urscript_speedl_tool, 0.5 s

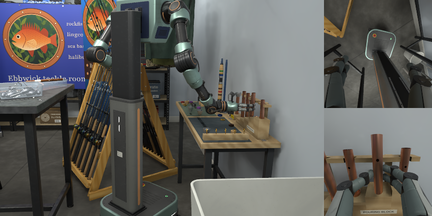R 512 337 1547, 100 1 6, 6 -3 -100, 15, tips 0 -16 145, 12 16 146, -12 15 146. L -192 381 1950, 9 97 -20, 85 -19 -50, 126, tips 0 75 145, 12 -74 147, -12 -74 147. Base. Camera 496, 0 22 97, 100 -1 0

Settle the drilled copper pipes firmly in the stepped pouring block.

speedl(in_tool([-0.006, -0.001, 0.034, -0.03, 0.01, 0.02]), a=5) # right
rq_move(254) # right
set_thumb([0.000, 0.000, 0.000]) # right
set_index([0.000, 0.000, 0.000]) # right
set_middle([0.000, 0.000, 0.000]) # right
speedl(in_tool([0.000, 0.000, 0.000, 0.00, 0.00, 0.00]), a=5) # left
rq_move(0) # left
set_thumb([0.000, 0.000, 0.000]) # left
set_index([0.000, 0.000, 0.000]) # left
set_middle([0.000, 0.000, 0.000]) # left
set_base([0.000, 0.000, 0.000])
